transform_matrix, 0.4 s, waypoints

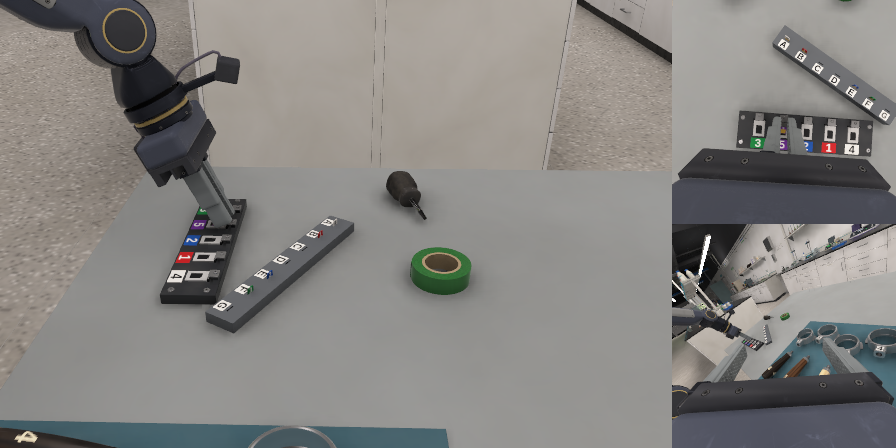R 385 -40 191, 47 86 -19, 79 -50 -36, 110. L 360 496 28, 39 8 -92, 19 -98 0, 9. Camera 633 -112 383, -19 85 -49, 98 22 0
right matrix: 0.405 0.787 0.466 0.385 -0.017 -0.503 0.864 -0.040 0.914 -0.358 -0.190 0.191; gripper: 0.110
left matrix: 0.899 0.189 0.394 0.360 0.173 -0.982 0.076 0.496 0.402 0.000 -0.916 0.028; gripper: 0.009

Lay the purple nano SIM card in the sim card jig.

left matrix: 0.897 0.190 0.400 0.357 0.174 -0.982 0.076 0.495 0.407 0.001 -0.913 0.026; gripper: 0.008
